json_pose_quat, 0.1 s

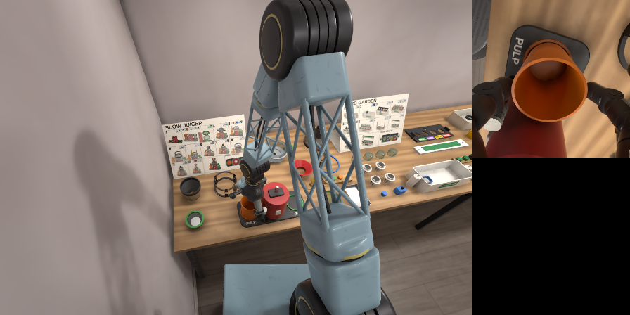R 500 137 111, 4 1 -100, 90 44 4, 80, tips 0 -55 176, 30 94 177, 0 48 178, -30 95 177. Base. Camera 18 203 984, 65 -1 -76, -1 -100 0
{"arm": {"position": [0.500, 0.137, 0.111], "rotation": [0.014, 0.529, 0.848, 0.014], "gripper": 0.080, "thumb": [0.000, -0.055, 0.176], "index": [0.030, 0.094, 0.177], "middle": [0.000, 0.048, 0.178], "ring": [-0.030, 0.095, 0.177]}, "base": [0.000, 0.000, 0.000]}

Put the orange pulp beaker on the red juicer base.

{"arm": {"position": [0.499, 0.137, 0.112], "gripper": 0.084, "thumb": [0.000, -0.057, 0.177], "middle": [0.000, 0.051, 0.178], "ring": [-0.030, 0.094, 0.177]}}
